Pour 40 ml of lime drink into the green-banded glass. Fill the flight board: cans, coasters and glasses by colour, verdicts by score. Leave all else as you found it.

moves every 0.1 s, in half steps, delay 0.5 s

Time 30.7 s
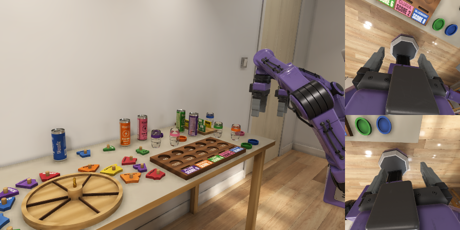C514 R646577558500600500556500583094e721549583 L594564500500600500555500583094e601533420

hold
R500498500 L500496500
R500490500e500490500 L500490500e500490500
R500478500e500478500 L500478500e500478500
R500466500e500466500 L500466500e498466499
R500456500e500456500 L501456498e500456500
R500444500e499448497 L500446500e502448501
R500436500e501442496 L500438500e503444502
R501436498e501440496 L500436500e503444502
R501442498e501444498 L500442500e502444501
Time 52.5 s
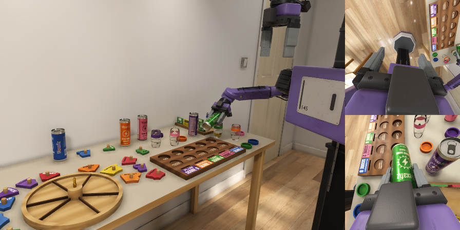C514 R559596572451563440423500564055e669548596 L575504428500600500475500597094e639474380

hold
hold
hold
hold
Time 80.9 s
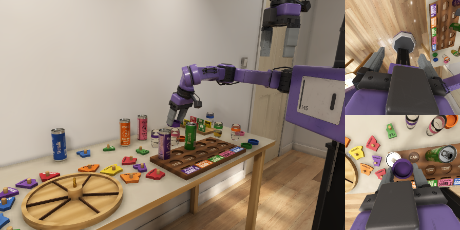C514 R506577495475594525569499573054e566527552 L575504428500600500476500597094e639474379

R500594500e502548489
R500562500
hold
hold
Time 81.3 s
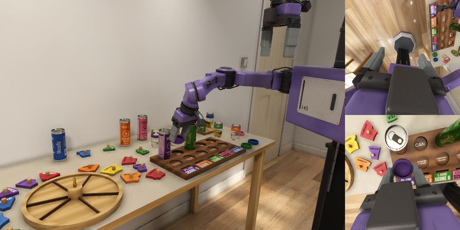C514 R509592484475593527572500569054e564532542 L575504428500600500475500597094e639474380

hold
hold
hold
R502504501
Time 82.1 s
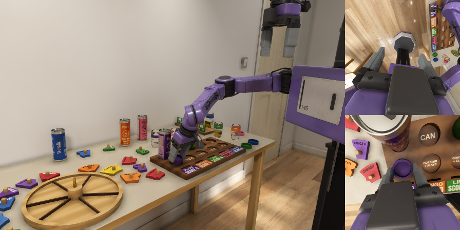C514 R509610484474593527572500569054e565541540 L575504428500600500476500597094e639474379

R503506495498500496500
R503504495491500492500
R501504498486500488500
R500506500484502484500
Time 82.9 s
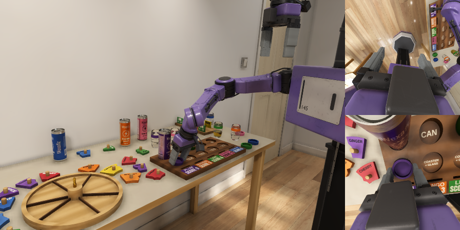C514 R510613483476594525572499569054e565542539 L575504428500600500475500597094e639474379

hold
R500500500500500500513
hold
hold
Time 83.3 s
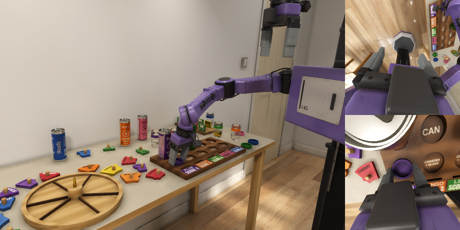C514 R510614483484597517572500569054e565543541 L575504428500600500476500597094e639474379

hold
R502486501
R502464501e498490506
R500434500e498476511
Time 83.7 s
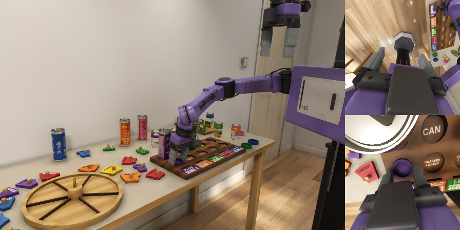C514 R509614483485597516572500569063e565543542 L575504428500600500475500597094e639474379

R500410500e498464513
R499390502e496452509
R499378504e498444511
R491384520e502444516
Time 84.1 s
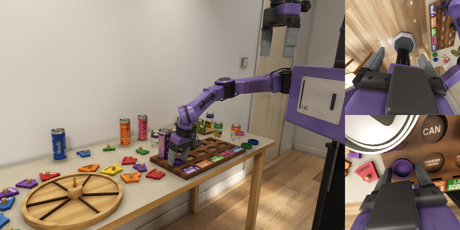C514 R510614483485598516572500569067e565543542 L575504428500600500475500597094e639474379

R477402548e504456527
R463432579e508472542
R450460602e513490552
R445480613498500499500e513498552
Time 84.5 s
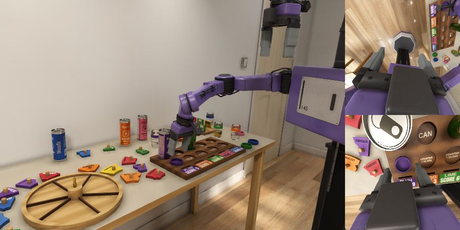C514 R510601483485597516572500569067e565538544 L575504428500600500475500597094e639474380

R445490617e514508551
R444494619
R445492617
R444492619
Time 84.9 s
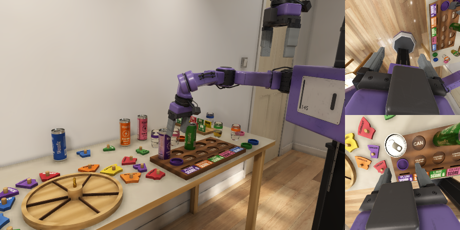C514 R507583490485597516572500569067e565530548 L575505428500600500475500597094e639474379

R445492617500500500500e509504523
R447502611e505510513
R452520600e500516507
R463542576e500520500
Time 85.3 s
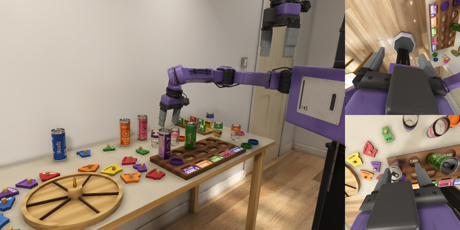C514 R497581509485598515572500569067e568530557 L575504428500600500475500597094e639474380

R477562548e500524500
R489568519e501530498
R498564506
R500544500
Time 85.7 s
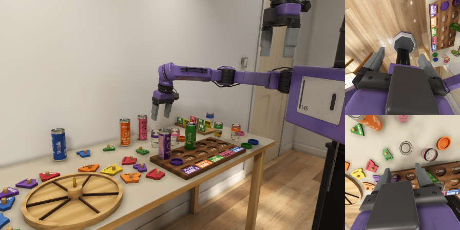C514 R488580529486598515572500569067e569531561 L575504428500600500475500597094e639474379

R500526500
R500510500
hold
hold
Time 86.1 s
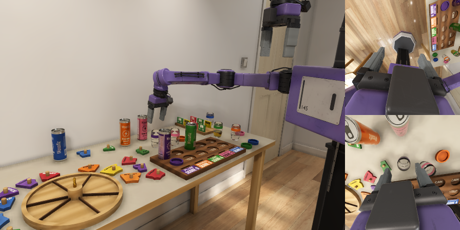C514 R483588539486598515572500569067e569534561 L575504428500600500475500597094e639474379

R504520498500500500505
R507542497
R507562497
R503566499
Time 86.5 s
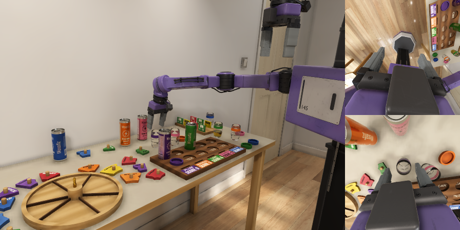C514 R483594539485598515572500569067e569537561 L575504428500600500476500597094e639474379

R502558501
R500544500
R500526500
hold
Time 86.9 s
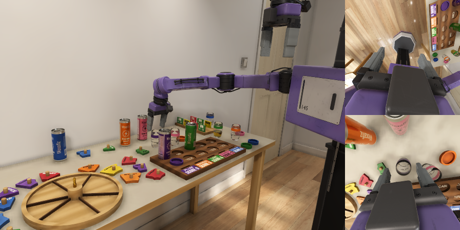C514 R483597539485598515572500569072e569538561 L575504428500600500475500597094e639474379

hold
hold
R500500500500500500494
hold
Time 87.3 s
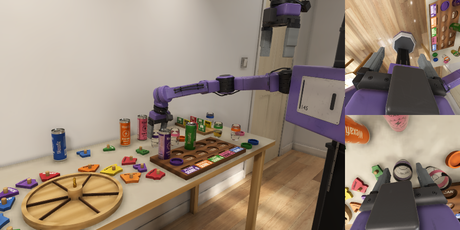C514 R484607539486598515572500569072e569541560 L575504428500600500475500597094e639474379

hold
R501500498500500500494
hold
R500500500500500500494
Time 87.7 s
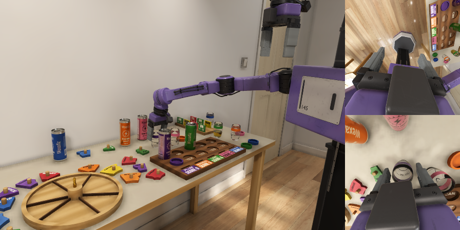C514 R484608539485598515572500569072e569542559 L575504428500600500475500597094e639474379

hold
R500498500500500500494
hold
R500498500500500500494
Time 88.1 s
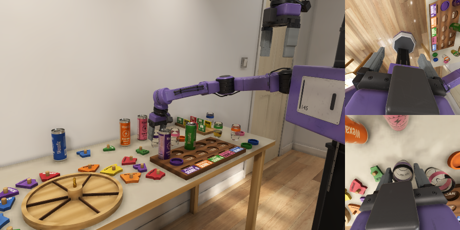C514 R484609539485598515572500569060e569542559 L575504428500600500475500597094e639474379

hold
hold
R501496498
R500480500
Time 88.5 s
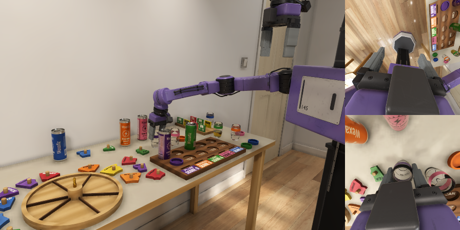C514 R484609539486598515572500569052e569542559 L575504428500600500475500597094e639474379

R500458500e503488509
R500428500e504478512
R502404497e502472511
R506386487
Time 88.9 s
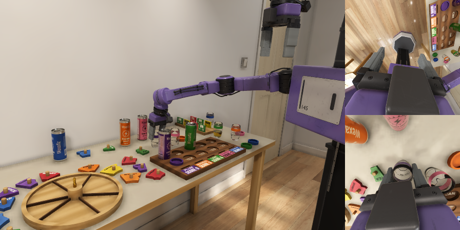C514 R484609539486598515572500569052e569542559 L575504428500600500475500597094e639474379

R514382476
R527396446
R538416419
R547436399e492470483
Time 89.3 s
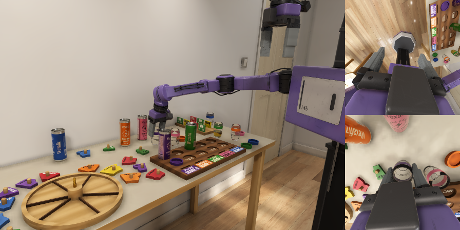C514 R484603539485598515572500569052e569540561 L575505428500600500475500597094e639474379

R551446389e493480478
R553450386
R553450386
R553450386
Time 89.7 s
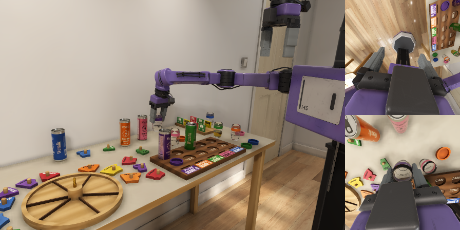C514 R485584535485598515572500569052e570533562 L575504428500600500475500597094e639474379

R553450386e487468448
R553452386e489470444
R551460389e490474440
R544498407e490490450
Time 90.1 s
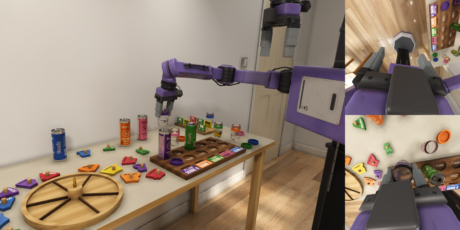C514 R493574518485598515572500569052e569528559 L575504428500600500475500597094e639474379

R535546427e492514466
R520592456e491542482
R508618481e493552496
R502630494e497562505
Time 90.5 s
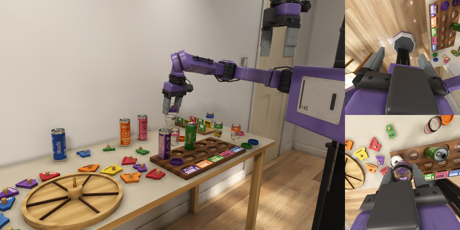C514 R502566498485598515572500569052e567522551 L575505428500600500475500597094e639474379

R500630500e499562504
R502612501e501556503
R502592501e499542497
R500558500e501528498
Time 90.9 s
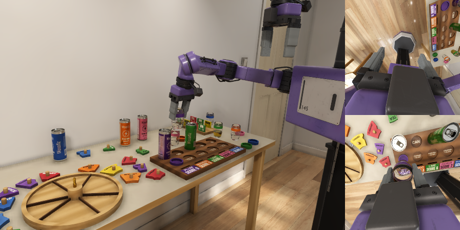C514 R508570485486598516572500569052e565523544 L575504428500600500475500597094e639474379

hold
hold
hold
hold
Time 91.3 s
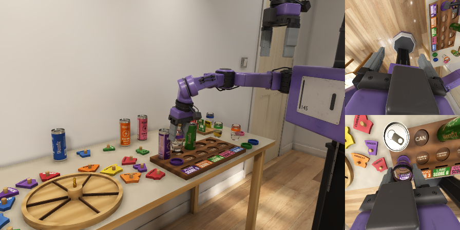C514 R509591484486598515572500569052e565533544 L575504428500600500476500597094e639474379

hold
R503504499
R503512499
R503520499
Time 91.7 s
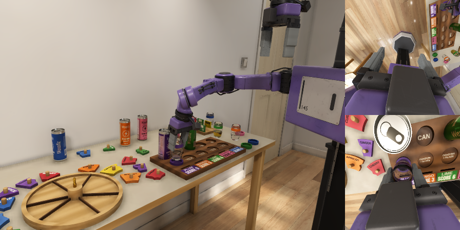C514 R509599484486598515572500569052e565537544 L575504428500600500475500597094e639474379

R503522499
R501520498
R500514500
R500508500
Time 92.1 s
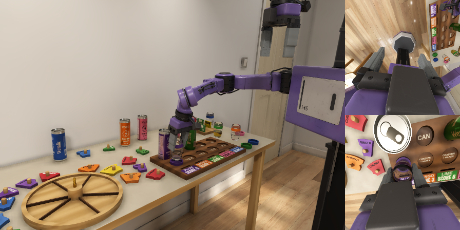C514 R509599484486598515572500569052e565537544 L575504428500600500475500597094e639474379

hold
hold
hold
R500500500500500500515
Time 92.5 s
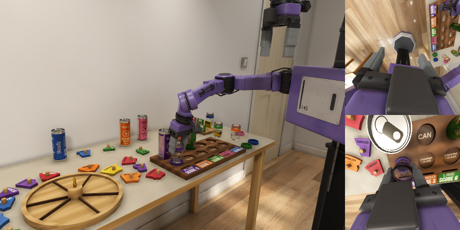C514 R509602484486598515572500569052e565538544 L575504428500600500475500597094e639474379

hold
hold
hold
R502488501
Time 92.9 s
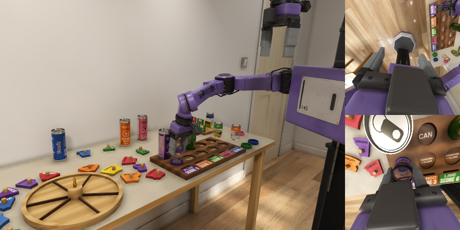C514 R509603484485598515572500569052e565538544 L575504428500600500475500597094e639474379

R502464501
R502432504e501472513
R503404509e500464514
R510400531498502499500
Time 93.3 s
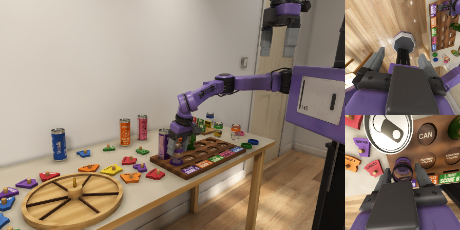C514 R509603484485598515572500569067e565539544 L575504428500600500475500597094e639474379

R521410565497502498500
R534438600496502495500
R541464622496502495500e541486617
R546484632496502495500e554500624
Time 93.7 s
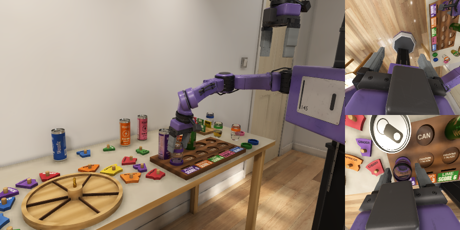C514 R509599484485598515572500569067e565536544 L575504428500600500475500597094e639474379

R546492635496502495500e565504621
R546494635494502494500e574502615
R546496635496502492500e579504604
R548496636496502492500e585506596
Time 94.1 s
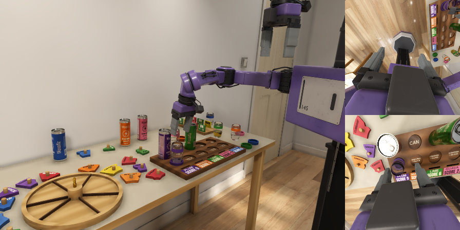C514 R512583493486598514572501569067e567529555 L575505428500600500475500597094e639474379

R548496636497502493500e590506588
R548496636496502495500e596508582
R546496635494502494500
R546496635494502494500
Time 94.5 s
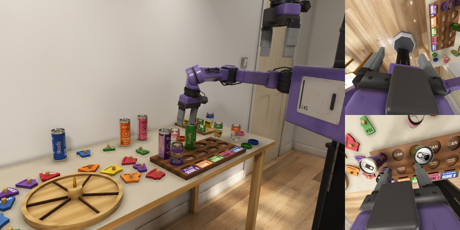C514 R519581515488599511573501568067e577529575 L575504428500600500476500597094e639474379

R546496635496502492500
R548496636496502495500
R548494636496502495500
R547494633496502495500
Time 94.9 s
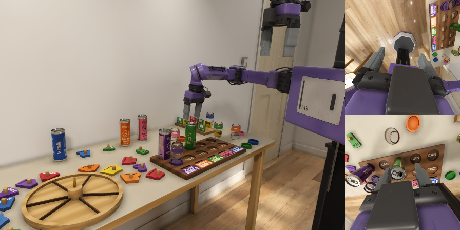C514 R527580537492599508574501567067e592530591 L575504428500600500475500597094e639474380

R547496633494502494500
R544506631496502495500
R543526626496502495500
R536556607496502495500
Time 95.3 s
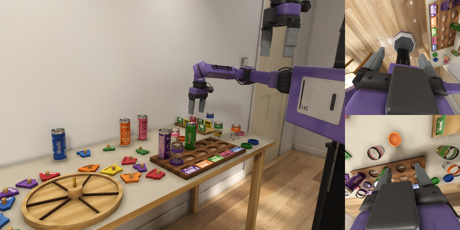C514 R535579560495600505575501567067e609531601 L575504428500600500475500597094e639474379

R528588580
R516600547
R509588523
R503560507
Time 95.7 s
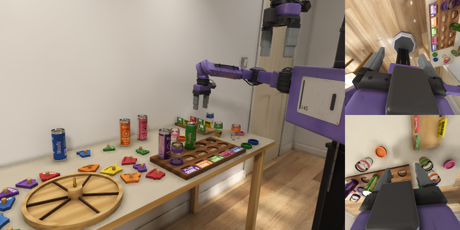C514 R543578583497600502575501566067e624532605 L575504428500600500475500597094e639474379

R502530501
hold
hold
hold
